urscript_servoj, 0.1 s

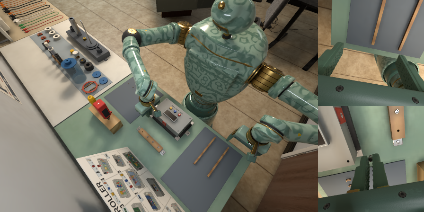R joints 115 21 -99 88 -111 103 -56, 534 -72 969, 2 0 -100, 100 0 2, 8. L joints 135 78 -112 131 141 -116 91, 375 334 986, 0 0 -100, 0 -100 0, 90. Torso joints 248. Base. Camera 739 198 1616, -36 -35 -86, -70 72 0
servoj([2.0058, 0.3593, -1.7286, 1.5390, -1.9331, 1.8055, -0.9798]) # right
rq_move(238) # right
servoj([2.3574, 1.3614, -1.9461, 2.2823, 2.4561, -2.0202, 1.5811]) # left
rq_move(46) # left
set_torso([0.248])
set_base([0.000, 0.000, 0.0000])

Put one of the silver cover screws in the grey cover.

servoj([1.9757, 0.4385, -1.6967, 1.7386, -1.9711, 1.8148, -0.8571]) # right
rq_move(255) # right
servoj([2.3542, 1.3602, -1.9471, 2.2806, 2.4520, -2.0176, 1.5786]) # left
set_base([0.000, 0.000, 0.0001])
